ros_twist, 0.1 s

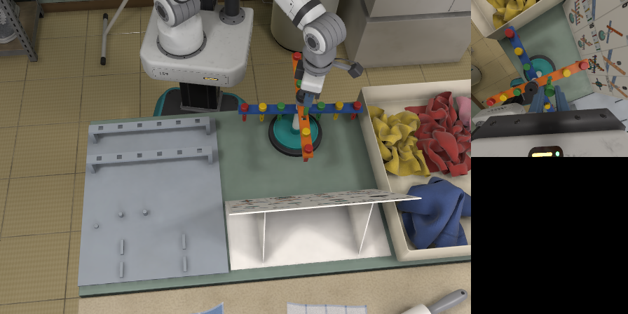R 413 409 252, -1 0 -100, 99 -15 -1, 20. Camera 1157 313 1208, -50 -6 -87, -13 99 1

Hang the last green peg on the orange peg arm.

twist: {linear: {x: 0.000, y: -0.004, z: -0.056}, angular: {x: 0.01, y: -0.09, z: 0.00}}
gripper: {position: 0.000}
